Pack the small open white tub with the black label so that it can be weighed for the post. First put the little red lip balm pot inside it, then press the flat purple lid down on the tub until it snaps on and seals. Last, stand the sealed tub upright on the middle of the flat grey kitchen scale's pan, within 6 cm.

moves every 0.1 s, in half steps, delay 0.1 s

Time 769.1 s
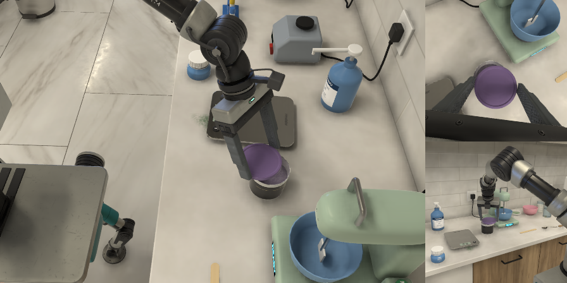C552 R529677374532591473437499422095e428582418

R516520501
R511516497
R511508494
R511504491
R509504490501500501500
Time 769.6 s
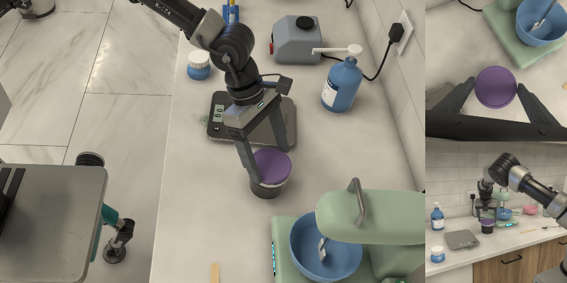C552 R534681374534590472437500422095e431586418

R509508492505500507500
R507514495511500512500
R503522497509500511500e523522477
R499526499e515522495
R496534502e510524507
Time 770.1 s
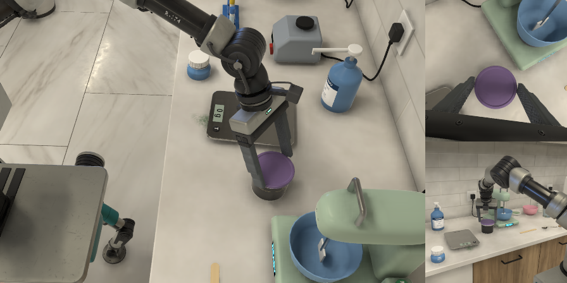C552 R536682372529593476437500422095e435589413

R494544500
R494544500
hold
hold
hold
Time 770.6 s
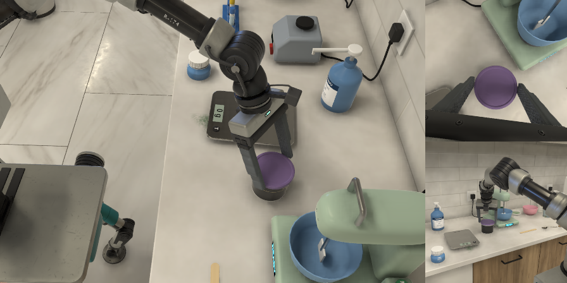C552 R536683372530592476437501422096e435590415

R494516500
R496494502502498507500
R495462512500494506500
R496432526500490503500
R498418557500486497500
